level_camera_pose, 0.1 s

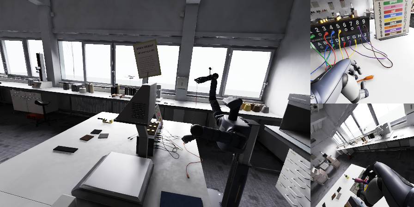R 475 89 1539, -89 38 -26, -24 10 96, 2, tips 18 34 106, 19 57 108, 7 44 64, -10 43 57, -22 41 52. L 384 716 1248, 4 88 47, 100 0 -9, 12, tips 17 -28 106, 17 -66 108, 6 -44 72, -10 -41 62, -22 -39 58. Base. Camera 761, 2 25 97, 100 -7 0
R619522635411538474476510596002t500500500i500500500m500500500r500500500l500500500 L596679562504588547600500491012t500500500i500500500m500500500r500500500l500500500 B500500500

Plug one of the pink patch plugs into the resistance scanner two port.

R619522635411538474476510596000t501504498i500496497r500500499 L596678561504588547600500491012m500501501r500500502l500500502
